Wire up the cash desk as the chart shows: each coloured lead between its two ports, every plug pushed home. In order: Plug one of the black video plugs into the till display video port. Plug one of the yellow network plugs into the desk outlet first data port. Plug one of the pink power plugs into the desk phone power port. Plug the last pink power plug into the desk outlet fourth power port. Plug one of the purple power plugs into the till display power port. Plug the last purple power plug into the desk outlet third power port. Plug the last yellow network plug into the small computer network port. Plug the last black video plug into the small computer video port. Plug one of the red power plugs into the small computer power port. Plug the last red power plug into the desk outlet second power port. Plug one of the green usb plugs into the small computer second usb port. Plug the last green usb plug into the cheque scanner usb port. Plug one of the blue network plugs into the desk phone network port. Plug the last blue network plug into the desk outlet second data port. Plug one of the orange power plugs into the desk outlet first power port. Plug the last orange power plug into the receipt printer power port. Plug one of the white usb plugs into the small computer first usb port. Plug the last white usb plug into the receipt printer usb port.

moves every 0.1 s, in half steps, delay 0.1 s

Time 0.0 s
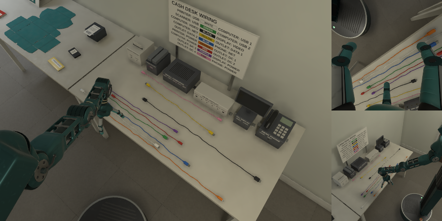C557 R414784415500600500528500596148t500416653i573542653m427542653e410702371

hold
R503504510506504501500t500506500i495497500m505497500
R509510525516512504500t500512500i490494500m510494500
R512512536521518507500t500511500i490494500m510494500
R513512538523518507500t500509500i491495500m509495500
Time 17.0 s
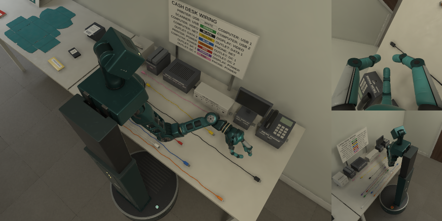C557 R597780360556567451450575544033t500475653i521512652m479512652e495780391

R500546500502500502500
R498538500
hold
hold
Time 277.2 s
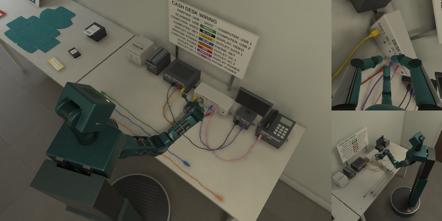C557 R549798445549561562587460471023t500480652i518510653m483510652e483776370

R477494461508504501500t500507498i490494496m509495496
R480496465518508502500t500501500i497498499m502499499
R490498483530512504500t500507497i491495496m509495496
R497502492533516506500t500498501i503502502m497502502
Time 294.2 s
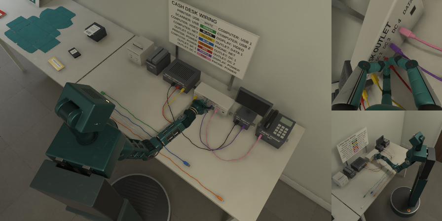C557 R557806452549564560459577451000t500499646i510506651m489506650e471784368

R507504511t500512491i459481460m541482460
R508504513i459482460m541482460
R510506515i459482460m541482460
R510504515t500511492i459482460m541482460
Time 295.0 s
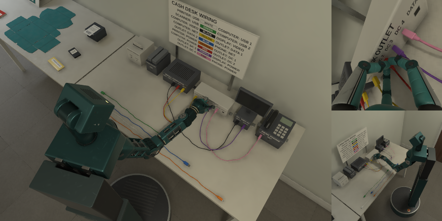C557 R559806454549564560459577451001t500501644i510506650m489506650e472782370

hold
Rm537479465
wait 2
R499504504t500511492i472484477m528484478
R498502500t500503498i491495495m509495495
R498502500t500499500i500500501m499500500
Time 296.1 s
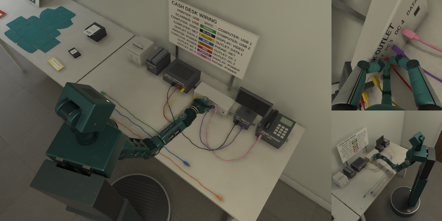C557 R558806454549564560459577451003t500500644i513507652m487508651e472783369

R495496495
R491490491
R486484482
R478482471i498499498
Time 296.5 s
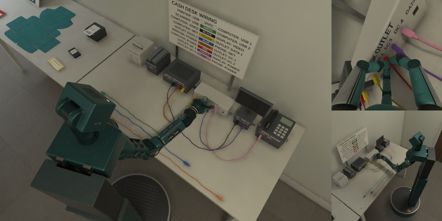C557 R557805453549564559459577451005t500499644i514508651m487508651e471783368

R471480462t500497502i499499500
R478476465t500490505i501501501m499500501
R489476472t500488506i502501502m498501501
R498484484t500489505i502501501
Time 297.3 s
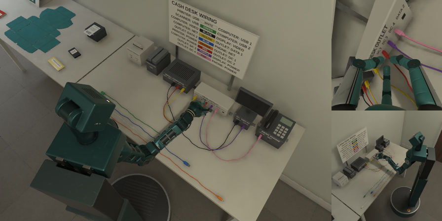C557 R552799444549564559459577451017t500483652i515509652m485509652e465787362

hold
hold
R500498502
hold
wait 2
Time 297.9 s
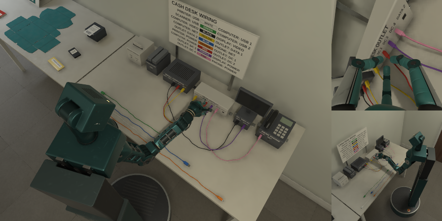C557 R552799445549564559459577451019t500482652i515509652m484509653e465787362

R480496481498502498500t500495500i504503500m496502499
R458492462497502496500
R445492461488502486500m497502500
R443494471478502479500
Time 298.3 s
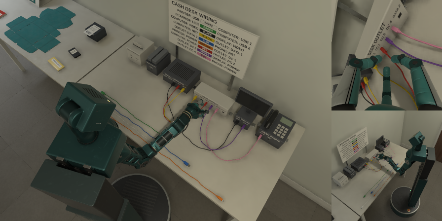C557 R547798440551564558461577450027t500478652i519511652m481511652e461789359

R443498477473504476500
R442500478471504478500
R440500480468504480500
R440500480468504482500
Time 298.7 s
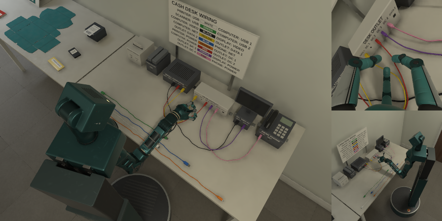C557 R535797434563564543472571435029t500477652i520511652m480511652e450792353

R442500480468504484500
R442500480466506486500
R442500480465506489500
R442500480465504491500
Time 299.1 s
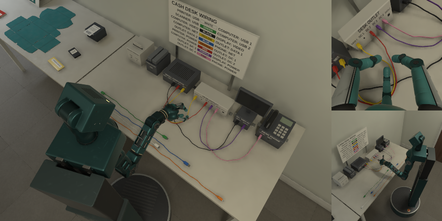C557 R522797429572565525477557421029t500477652i520511652m480511652e444793349

R442500480465504493500
R444500481464504495500
R444500483464504499500
R442500482462504501500
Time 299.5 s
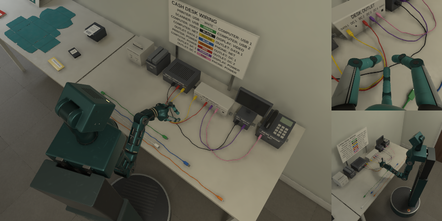C557 R510797424576565507477536410029t500477652i520511652m480511652e442793348

R442500482461506503500
R442500480463506505500
R444500483464504510500
R444500483464504512500
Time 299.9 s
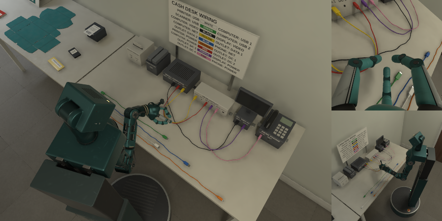C557 R499797420575566488474513404029t500477652i520511652m480511652e442793353

R444500483464504514500
R442502482466506516500
R444502481467506518500
R446502481469504518500
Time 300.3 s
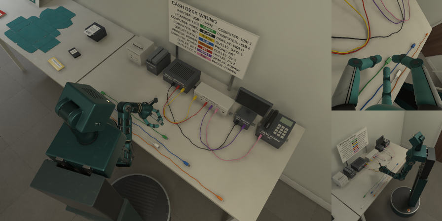C557 R485798415567567467471483406029t500477652i520511652m480511652e441791360

R457506486474504517500
R471508492482504514500
R484508496489502511500
hold
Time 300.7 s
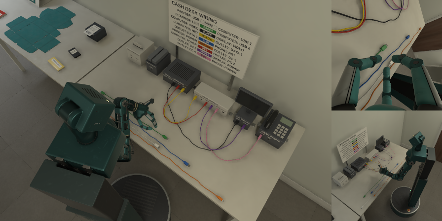C557 R477799412559567455472465411029t500477652i520511652m480511652e439790367

hold
R500500498
hold
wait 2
R524512489
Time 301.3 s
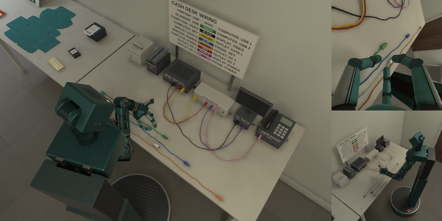C557 R477799412558567454472463411029t500477652i520511652m480511652e439790367

R547526476
R565538466
R569544462
R552550472
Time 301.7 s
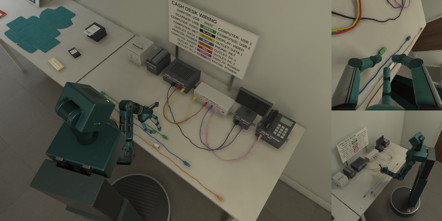C557 R485804408558567454472463411029t500477652i520511652m480511652e442791362

R526552483
R507540495
R502522498
R500510500
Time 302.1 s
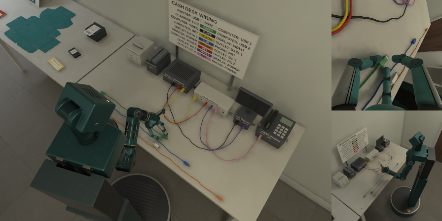C557 R492814403558567454472463411029t500477652i520511652m480511652e442792354

R500506500t500501501i498499500m502499500
R500508500t500506501i493496500m507496500
R500508498t500510501i490494500m510495500
R500508498t500502499i495497498m504498498
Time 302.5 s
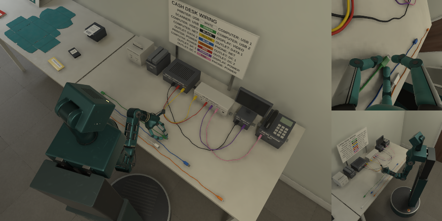C557 R492815404558567454472464411025t500480652i519511652m482510652e442792354

R500508498t500506496i490494494m511494493
R500510498t500512492i485492489m518489487
Rt500514493i486492490m519489488
R498508498t500514493m520489488
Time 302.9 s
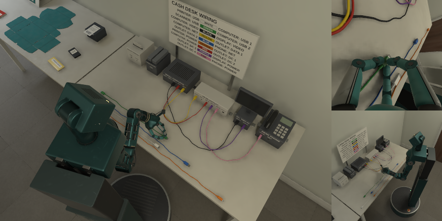C557 R493815404559567454472464411008t500485651i505503647m486508651e442792354

Ri497498499
hold
hold
hold
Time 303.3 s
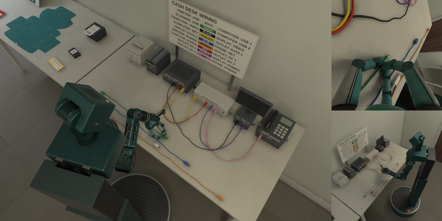C557 R493815404559567454472464411006t500485651i497498641m487508651e442793354

R498500498
R498492498
R500476498
R500460500t500509496i505503503m513492493
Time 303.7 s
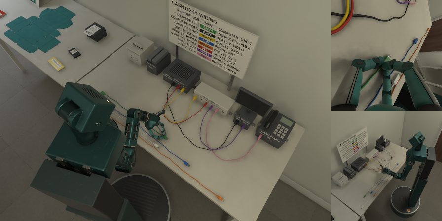C557 R492814403558567454472463411006t500485651i497498642m487508651e442793354

R500444502500498500500
R499434506500492500500i505503503m513492493
R498442528498480500500t500505498i507504505m507495497
R498458550498470500500
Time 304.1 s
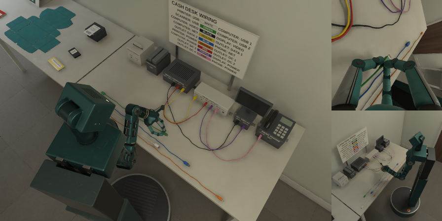C557 R492804404559567456474464410005t500484651i501501644m486508651e443792358

R496474566500464500500
R495486574500462500500m508495496
R496496576500462500500i500500499m508495496
R497500574500462500500t500507497i498499499m509494495
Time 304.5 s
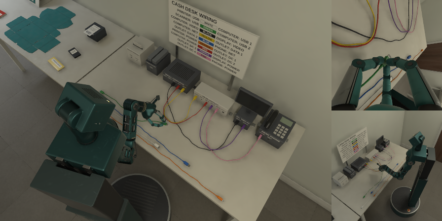C557 R492798417568567471497463407010t500484651i507504648m486508652e443790364

R497500574500462500500t500509496i496498498m511493494
R497500574502462500500t500510495i495497497m513492492
R497500574502462500500t500512494i494497496m515490491
R499500574500462500500t500513494i494497496m517489490
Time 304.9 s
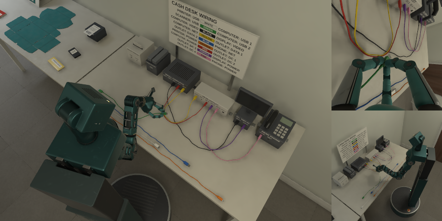C557 R491797434574567491522463410007t500484651i503502646m486508652e444789369

R499500574500462500500t500515493i494497496m519488488
R499500574502462500500m519488488
R497500574502462500500i498499499m519488488
R497498574500462500500m519488488
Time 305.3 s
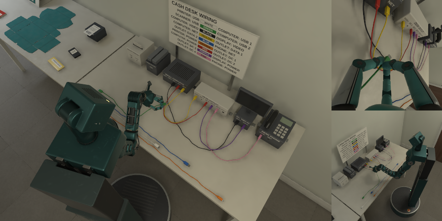C557 R490798452573566514549463421006t500485651i497498642m487508651e446787374

R499498574500462500500
R499500574500462502500
R501500575500462502500
R501502575502460500500
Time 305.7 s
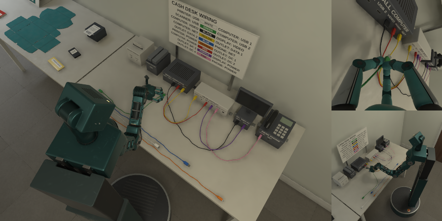C557 R490798469567567532568462437006t500485651i497498642m487508651e449784381

R504506575502460500500
R509510572500462500500m518488488
R519518569500462500500
R526528562500464500500m518488488
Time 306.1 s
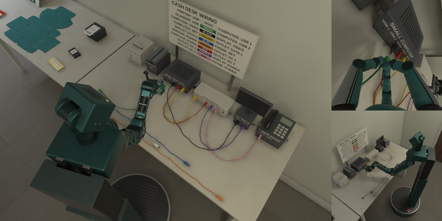C557 R490799483557567548581462456006t500485651i497498642m487508651e454778389

R532532550500476502500m518488488
R529530538500488502500m518488488
R519520523m518488488
R509510511m518488488
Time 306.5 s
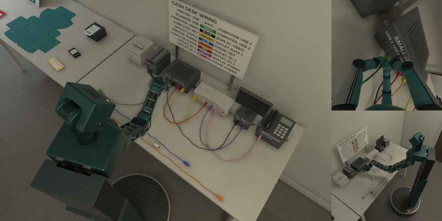C557 R496805495547567557588463471006t500485651i497498642m487508651e461772396

Rt500512494i503501502m515490491
Rt500509495i505503503m512491493
Rm512491493
Rt500507497i506503504m508493496
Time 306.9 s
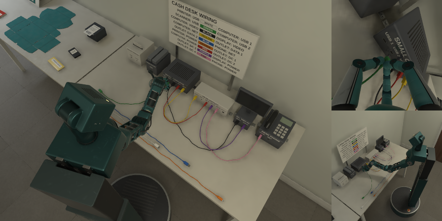C557 R497806496547567558588463472005t500485651i499499643m486508652e461770397

Rt500506498i506503504m506494497
Rm506494497
Rt500506497m507494496
Rm507494496
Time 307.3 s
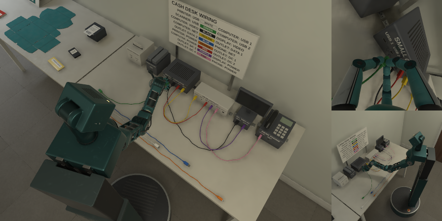C557 R497806496547567558588463472009t500484652i505503648m486508652e461770397

Rm507494496
R501496506499502504500m507494496
R501494510497502506500m507494496
R503494510497502506500m507494496
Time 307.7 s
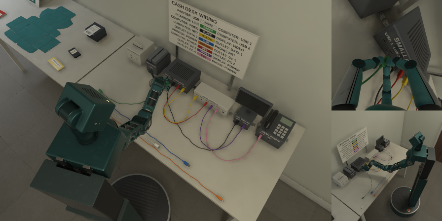C557 R497806497546568557589464471010t500484652i506504648m486508652e462770398

R503500508m507494496
R505498507m507494496
R505500505m507494496
R503500504m507493496
